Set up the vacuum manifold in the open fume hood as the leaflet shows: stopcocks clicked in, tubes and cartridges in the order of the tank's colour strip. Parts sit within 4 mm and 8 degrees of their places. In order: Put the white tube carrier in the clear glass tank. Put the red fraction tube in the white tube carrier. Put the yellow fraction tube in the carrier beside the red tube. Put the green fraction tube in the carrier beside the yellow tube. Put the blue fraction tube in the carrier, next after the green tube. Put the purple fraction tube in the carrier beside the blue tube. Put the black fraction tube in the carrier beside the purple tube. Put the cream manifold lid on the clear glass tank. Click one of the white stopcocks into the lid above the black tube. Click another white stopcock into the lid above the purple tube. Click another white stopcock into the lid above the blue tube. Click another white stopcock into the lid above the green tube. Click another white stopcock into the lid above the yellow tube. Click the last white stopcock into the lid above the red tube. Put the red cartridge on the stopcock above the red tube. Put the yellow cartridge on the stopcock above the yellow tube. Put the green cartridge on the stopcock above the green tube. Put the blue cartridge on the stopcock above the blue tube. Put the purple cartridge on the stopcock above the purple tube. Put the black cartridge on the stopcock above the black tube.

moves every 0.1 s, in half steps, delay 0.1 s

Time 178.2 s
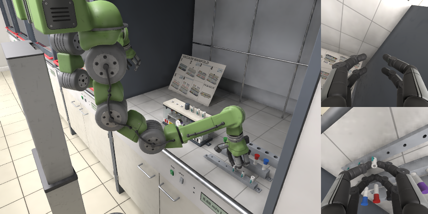C527 R580662433526597505478501598007t518489646i518512646m482506646r482496646e489615417 L452608605517591538409500541037t519526647i518474647m482474647r482526647e416600527

Rr500535475
hold
hold
R498480498
R496458500
R487442513
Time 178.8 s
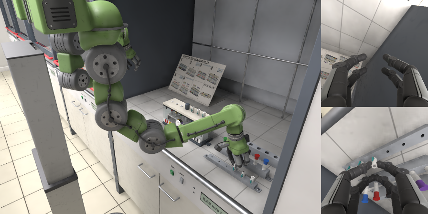C527 R580660433526596505478500598006t518489645i518511645m482506645r482496646e489615417 L452608605517591538409500541037t519526647i518474647m482474647r482526647e416600527

R477432532
R466430547
R457432560
R454434564
R454434564
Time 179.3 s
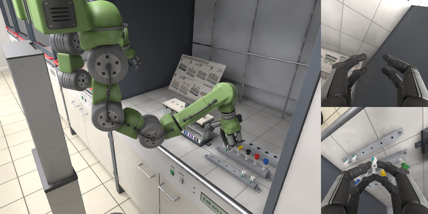C527 R572642444526596505478501598006t518489645i518511645m482506645r482496646e488611420 L451608605517591538409500540037t519526647i518474647m482474647r482526647e416600527

R454436564
R454436564
R454438568
R452444573
R451456579
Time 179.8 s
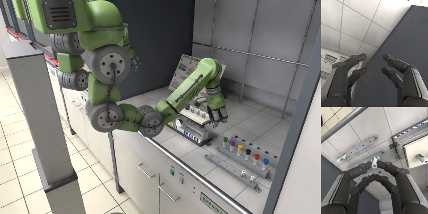C527 R560625463526596505478501598006t518489645i518511645m482506645r482496646e486605427 L451608605517591538409500540037t519526647i518474647m482474647r482526647e416600527

R453468583
R454480587502498502500
R454492589
R456498588
R456498590500498500500
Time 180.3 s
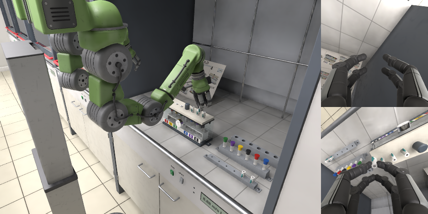C527 R548619487526597505478501597006t518489645i518511645m482506645r482496646e485599437 L451608605517591538409500540037t519526647i518474647m482474647r482526647e416600527

R454498591
R454498589502498500500
R456498588
R456500588502496502500
R459510580
